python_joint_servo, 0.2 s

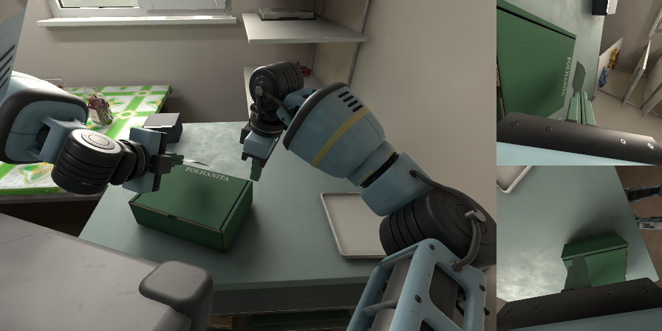R joints 113 29 -66 93 -89 103 -21, 527 -109 152, 2 17 -99, -100 7 -1, 0. L joints 148 24 -109 133 -129 83 22, 488 60 185, 84 -7 -54, 54 -5 84, 0. Torso joints 401. Base. Camera 115 -225 503, 76 24 -61, 30 -95 -1
right.servo_j([1.976, 0.499, -1.160, 1.631, -1.553, 1.789, -0.373])
right.gripper.move(0.000)
left.servo_j([2.585, 0.422, -1.905, 2.328, -2.260, 1.447, 0.385])
left.gripper.move(0.000)
torso.move(0.401)
base.move(0.000, 0.000, 0.000)

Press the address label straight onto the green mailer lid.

right.servo_j([1.985, 0.404, -1.181, 1.575, -1.576, 1.773, -0.340])
left.servo_j([2.530, 0.335, -1.923, 2.364, -2.308, 1.521, 0.495])
